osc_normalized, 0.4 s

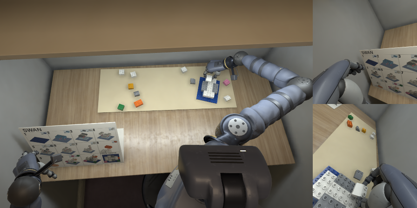R 314 -566 97, 0 0 -100, 86 51 1, 16, tips 15 24 124, 15 65 125, 7 45 63, -10 43 55, -22 42 51. L 502 313 340, 0 0 -100, -100 0 0, 96, tips 15 12 123, 21 -106 124, 4 -106 125, -13 -107 122, -28 -104 102. Camera 167 85 1098, 24 -29 -93, -74 -68 2

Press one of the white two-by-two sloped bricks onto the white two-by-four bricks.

[-0.091, -0.110, -0.049, 0.004, -0.003, -0.050, 0.99, 0.000, 0.000, 0.000, 0.000, 0.000, 0.000, 0.000, 0.000, 0.000, 0.000, 0.000, 0.000, 0.000, 0.000, 0.000, 0.000, 0.000, 0.000, 0.000, 0.000, 0.000, -1.00, 0.000, 0.000, 0.000, 0.000, 0.000, 0.000, 0.000, 0.000, 0.000, 0.000, 0.000, 0.000, 0.000, 0.000, 0.000]
